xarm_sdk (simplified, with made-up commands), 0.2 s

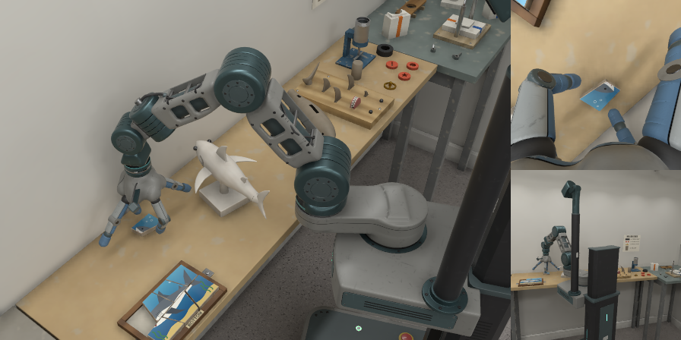R 626 78 45, 0 0 -100, 87 -49 0, 68, tips 0 -44 157, 124 0 138, 0 43 157, -124 0 138. Base. Camera 126 918 1058, 20 -71 -67, -97 -26 -1
arm.set_servo_cartesian([625.7, 78.3, 45.5, -179.8, -0.1, 60.6])
arm.set_gripper_position(363)
arm.move_thumb(0.0, -44.0, 156.9)
arm.move_index(123.6, 0.0, 138.2)
arm.move_middle(0.0, 43.4, 157.2)
arm.move_ring(-123.8, 0.0, 138.3)
base.move(0.0, 0.0, 0.0)

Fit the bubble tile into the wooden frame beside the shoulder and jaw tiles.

arm.set_servo_cartesian([624.8, 78.1, 38.9, -179.8, -0.1, 60.7])
arm.set_gripper_position(447)
arm.move_thumb(0.0, -52.0, 156.9)
arm.move_index(123.2, 0.0, 138.4)
arm.move_middle(0.0, 52.4, 157.2)
arm.move_ring(-123.7, 0.0, 138.3)
